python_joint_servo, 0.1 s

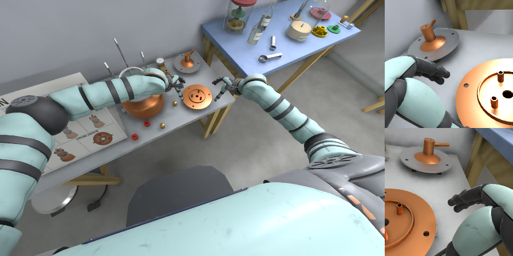R joints 17 52 -14 113 56 -62 78, 519 -267 63, 14 50 -86, 96 -27 0, 81, tips 13 -10 103, 20 89 104, 6 90 105. L joints 80 24 -80 78 57 -45 93, 561 -112 63, -12 -43 -89, -96 27 0, 81, tips 13 10 103, 20 -89 104, 6 -89 105. Torso joints 186. Base. Head -16 56. Camera 160 -21 560, 37 -15 -92, -27 -96 5
right.servo_j([0.301, 0.910, -0.248, 1.971, 0.984, -1.075, 1.365])
right.gripper.move(0.081)
right.move_thumb(0.013, -0.010, 0.103)
right.move_index(0.020, 0.089, 0.104)
right.move_middle(0.006, 0.090, 0.105)
left.servo_j([1.403, 0.423, -1.388, 1.368, 0.994, -0.786, 1.622])
left.gripper.move(0.081)
left.move_thumb(0.013, 0.010, 0.103)
left.move_index(0.020, -0.089, 0.104)
left.move_middle(0.006, -0.089, 0.105)
torso.move(0.186)
base.move(0.000, 0.000, 0.000)
head.move(-0.279, 0.972)

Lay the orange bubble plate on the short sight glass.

right.servo_j([0.310, 0.888, -0.276, 1.920, 0.977, -1.023, 1.300])
left.servo_j([1.360, 0.409, -1.380, 1.344, 0.936, -0.764, 1.646])
left.move_middle(0.005, -0.090, 0.105)
